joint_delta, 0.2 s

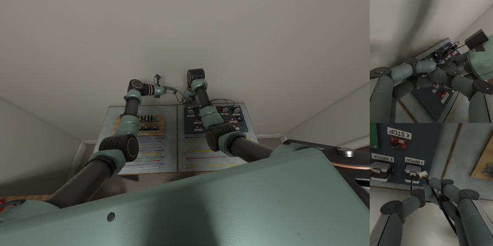R joints 35 -8 68 0 -95 -91, 625 -148 182, 13 12 -98, -10 99 11, 0, tips 0 -7 147, 12 5 148, -12 1 147. L joints 42 -12 48 51 -70 42, 671 -77 262, 23 -85 -47, -77 -45 44, 0, tips 0 6 129, 12 -3 130, -12 -3 130. Torso joints 889. Base. Camera 121 -15 812, 49 -11 -86, -22 -98 0

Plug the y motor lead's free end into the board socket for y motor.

R499500502500499500501t500508497i500492496m500495498 L500500500500500500501t500499496i500498497m500498497 B500500500
